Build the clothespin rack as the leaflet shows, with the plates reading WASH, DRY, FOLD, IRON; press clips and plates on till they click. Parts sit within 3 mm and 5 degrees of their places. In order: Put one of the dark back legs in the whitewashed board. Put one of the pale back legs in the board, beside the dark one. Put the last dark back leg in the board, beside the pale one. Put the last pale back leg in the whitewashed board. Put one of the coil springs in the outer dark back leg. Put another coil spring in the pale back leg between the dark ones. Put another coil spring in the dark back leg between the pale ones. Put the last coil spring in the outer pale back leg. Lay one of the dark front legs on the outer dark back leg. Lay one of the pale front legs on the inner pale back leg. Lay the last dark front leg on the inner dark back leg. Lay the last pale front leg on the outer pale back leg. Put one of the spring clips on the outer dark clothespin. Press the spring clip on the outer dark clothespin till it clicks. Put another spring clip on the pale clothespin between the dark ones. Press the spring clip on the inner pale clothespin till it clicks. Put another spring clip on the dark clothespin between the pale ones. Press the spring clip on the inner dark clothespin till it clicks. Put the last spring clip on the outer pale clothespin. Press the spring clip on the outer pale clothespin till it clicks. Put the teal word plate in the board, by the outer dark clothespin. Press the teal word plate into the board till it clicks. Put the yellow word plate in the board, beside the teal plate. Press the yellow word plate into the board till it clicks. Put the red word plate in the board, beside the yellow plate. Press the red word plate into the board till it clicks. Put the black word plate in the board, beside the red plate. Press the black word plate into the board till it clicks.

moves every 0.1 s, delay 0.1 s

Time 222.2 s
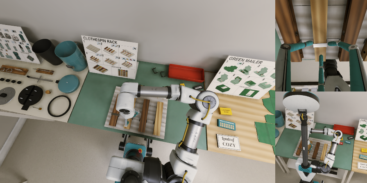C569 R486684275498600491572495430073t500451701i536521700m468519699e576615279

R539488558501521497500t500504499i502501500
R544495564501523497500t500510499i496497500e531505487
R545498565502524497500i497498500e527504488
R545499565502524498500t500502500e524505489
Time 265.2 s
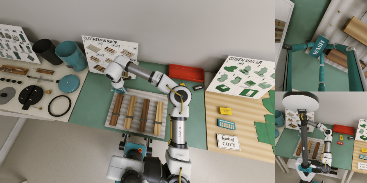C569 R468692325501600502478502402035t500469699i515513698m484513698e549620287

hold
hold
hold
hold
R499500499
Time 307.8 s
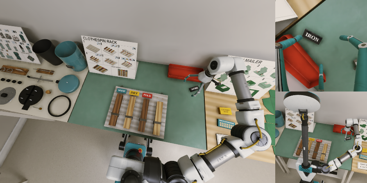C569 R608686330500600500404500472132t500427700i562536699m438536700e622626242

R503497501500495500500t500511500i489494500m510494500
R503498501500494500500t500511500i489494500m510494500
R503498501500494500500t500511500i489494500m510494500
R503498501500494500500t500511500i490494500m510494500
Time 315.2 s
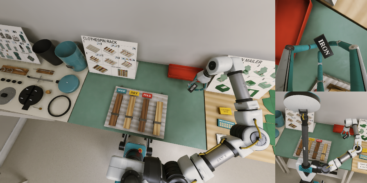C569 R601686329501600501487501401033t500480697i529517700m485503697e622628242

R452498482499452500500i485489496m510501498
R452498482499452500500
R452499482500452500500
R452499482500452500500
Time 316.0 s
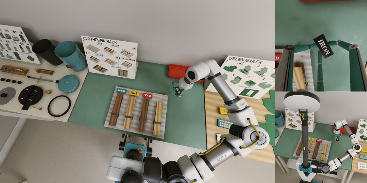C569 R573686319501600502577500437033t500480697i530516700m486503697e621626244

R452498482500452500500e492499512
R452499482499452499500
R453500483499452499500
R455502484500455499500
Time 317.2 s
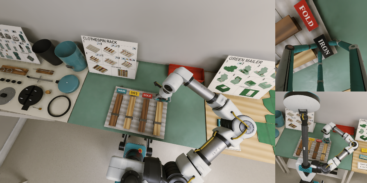C569 R544692308501600503594498534033t500480697i530516700m486504697e615628254

hold
hold
Rt500504499i482492496m508499498
R499500498500501501500
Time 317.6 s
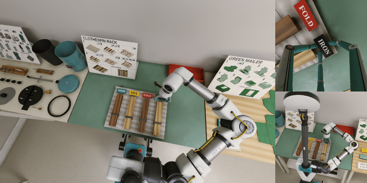C569 R544692308501600503594498534033t500480697i531515700m486504697e615628254

R500501497
R500501497500502502500i483490495m509501497
R500501497501502502500i484489496
R499502498501502502500
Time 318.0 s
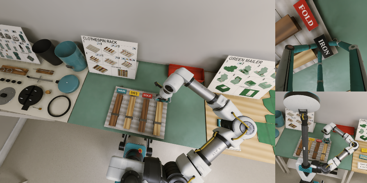C569 R544692308499600503594500533033t500480697i529516700m485503697e615629253

R499504498
R499505499m509502498
R499505499e502502498
R499505499e502502498
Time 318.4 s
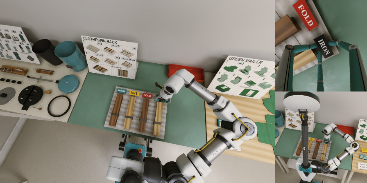C569 R544694307498600504595501532033t500480697i530516700m486503697e616630252

R499504499e502502498
R499505499e501502499
R499505499e501505500
R499505499e502504499
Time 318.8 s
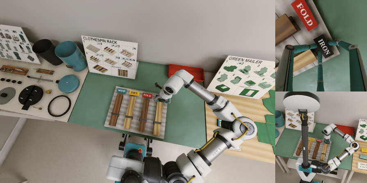C569 R544696308498600504595501531033t500480697i530516700m486504697e617630253

R499504499
R499504499
R499499500
hold
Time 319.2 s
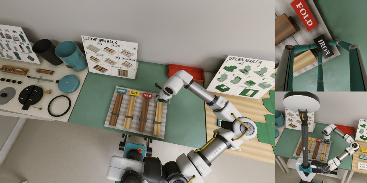C569 R544697308498600504595501531033t500480697i530516700m486504697e617630253

hold
R499499499
Rt500505499i484489496
hold
Rt500504499i487491497m507502499
Rt500501499i495497499m503501499
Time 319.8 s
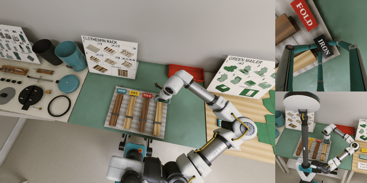C569 R544696308498600504595501531033t500480698i530515700m486504697e617630252

Rt500499500i500501500m499500500
Rt500499500i501501500m499501500
Rt500498500i501501500m498501500
Rt500497500i501501500m498502500
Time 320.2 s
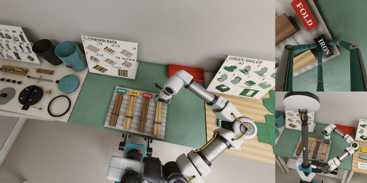C569 R544696307498600504595501531036t500478698i532517700m485504697e617630252

Rt500494500i504502500m495504500
Rt500488502i508506500m486511502
Rt500489502i508506500m486511502
Rt500492501i504503500m490509502
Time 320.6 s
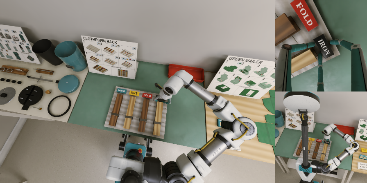C569 R544696308498600504595501531055t500468699i538521700m476511698e617630252

Ri499500500m492508502
Ri496498500m493507502
Ri496498500m492508502
Ri496498500m492507502
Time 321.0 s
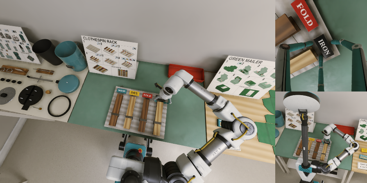C569 R544696308498600503595501531063t500463699i537521700m471516699e617630253

Ri496498499m491507501
Rm491507501
Ri498499500
R500498499
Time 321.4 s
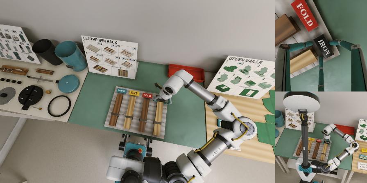C569 R544696308498600503595501531062t500463699i533519699m468519699e617630253

R500492499m493505502
R500487499
R499484500m499501501
R500485505499500500500m505496499
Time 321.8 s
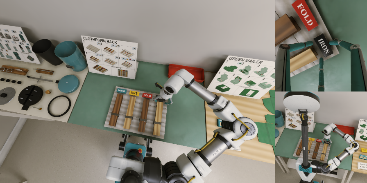C569 R544694307498600503595501532067t500463699i533519700m461524701e617630252

R502491515498500499500m506495499
R503497521497500498500
R503502521497500498500
R502505516497500498500
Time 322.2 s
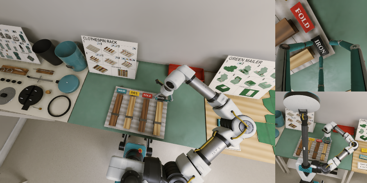C569 R545692312499600501595501531063t500463699i533519700m467519700e615628254

R501508509
R500510503
R499510500m501500500
R499512500
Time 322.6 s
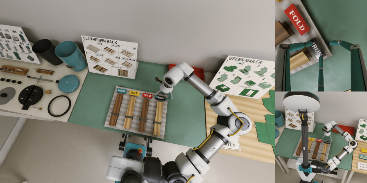C569 R546693315500600499595500531063t500463699i533519700m466519699e612629258

R499514500t500499501
R500514500
R500514500501500500500t500502500i495497499m504498500
Rt500507499i488493498m511494499
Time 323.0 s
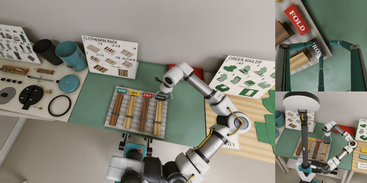C569 R546694316500600498595501531062t500464699i533519700m466520698e613630259

Rt500513498i483490496m518490498
Rt500511499i489494498m516490499
Rt500507500i499500500m513491500
Rt500500501i507504502m509493501
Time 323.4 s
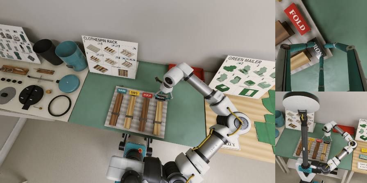C569 R546694316500600498595501531045t500470697i517510696m468520697e613630260

Rt500499501i508505502m506495501
R499511501t500498501i506504501
R499498501t500495502i507504501m502498502
R499481500t500487502i513507501m494503502e500489496
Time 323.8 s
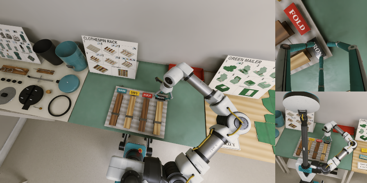C569 R546694316500600498595501531052t500469697i525515698m468519697e613630260

R498458495t500481502i517510501m488506502
R496435485t500485501i514508501m488507501
R494425475i508504500m493504500
R493429470t500498500
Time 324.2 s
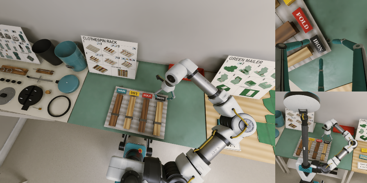C569 R545681313500600499595500531087t500450700i543525700m457525700e612625256

R494440471e499474488
R495452475e498475487
R496469483e499480489
Re500489493
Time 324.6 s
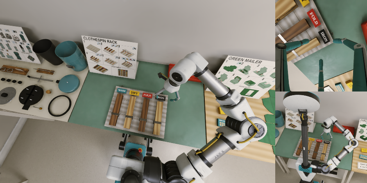C569 R544662305500600500595500531090t500449700i545525700m455525699e611616253

R498495497
hold
hold
hold
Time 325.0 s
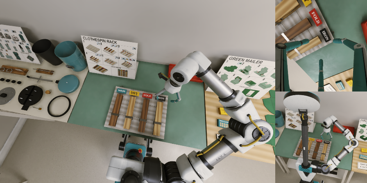C569 R544659303500600499595500531090t500449700i545525700m455525699e611612250

R499500499
hold
hold
hold
